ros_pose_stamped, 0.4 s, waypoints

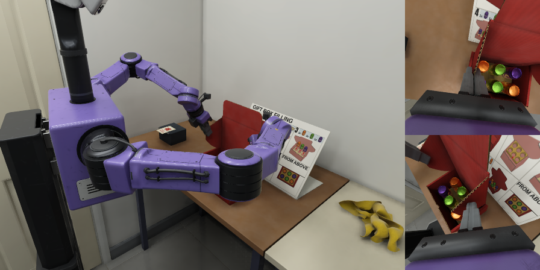R 606 -100 1065, 20 67 -71, 96 -29 0, 0. L 532 140 1057, 49 11 -87, 23 -97 0, 6. Base. Camera 10 -817 1565, 42 80 -43, 89 -46 1
right_pose: {position: {x: 0.6059, y: -0.1001, z: 1.0646}, orientation: {x: -0.742, y: -0.551, z: -0.306, w: 0.227}}
right_gripper: {position: 0.0000}
left_pose: {position: {x: 0.5324, y: 0.1399, z: 1.0568}, orientation: {x: -0.960, y: -0.110, z: -0.257, w: 0.030}}
left_gripper: {position: 0.0063}
base: {forward: 0.0000, left: 0.0000, turn_left: 0.000}

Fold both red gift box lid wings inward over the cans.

right_pose: {position: {x: 0.5859, y: -0.0986, z: 1.0519}, orientation: {x: -0.741, y: -0.553, z: -0.305, w: 0.228}}
left_pose: {position: {x: 0.5169, y: 0.1298, z: 1.0410}, orientation: {x: -0.927, y: -0.147, z: -0.341, w: 0.050}}
left_gripper: {position: 0.0000}
base: {forward: -0.0002, left: 0.0000, turn_left: 0.000}
